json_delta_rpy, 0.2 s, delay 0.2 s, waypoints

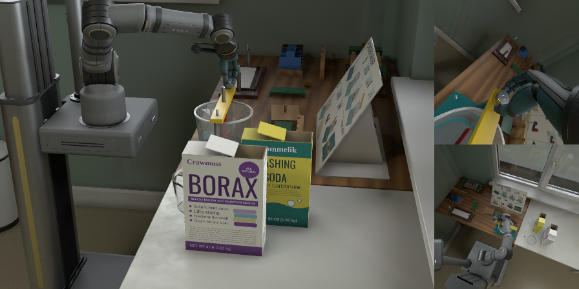R 425 49 180, 0 0 -100, 14 99 0, 30, tips 12 18 104, 18 60 105, 4 61 105. Base. Camera 692 -1731 821, -15 89 -42, 99 16 -1

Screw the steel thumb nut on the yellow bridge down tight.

{"arm": {"position": {"x": 0.3, "y": -2.0, "z": -2.0}, "rotation": {"roll": -0.4, "pitch": 0.1, "yaw": 66.7}, "grip": 0.38, "thumb": {"thumb_x": -0.4, "thumb_y": 0.3, "thumb_z": 0.2}, "index": {"index_x": 0.0, "index_y": 1.0, "index_z": 0.0}, "middle": {"middle_x": 0.0, "middle_y": 0.1, "middle_z": 0.0}}, "base": {"forward": 0.0, "left": 0.2, "turn_left": 0.0}}
